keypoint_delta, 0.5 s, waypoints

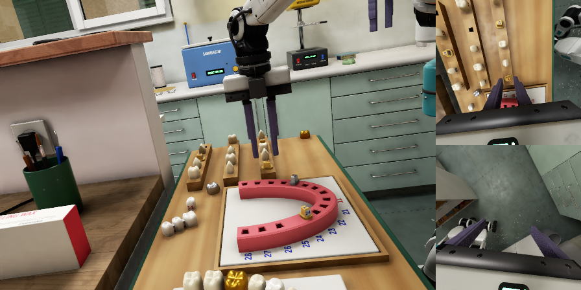R 608 61 1293, 0 100 0, 73 0 69, 128. L 62 242 658, 0 100 0, 100 0 -7, 30. Base. Camera 322, -5 31 95, 99 16 0

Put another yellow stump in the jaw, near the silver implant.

R500500500 L500524499500499500500499500 B500500500
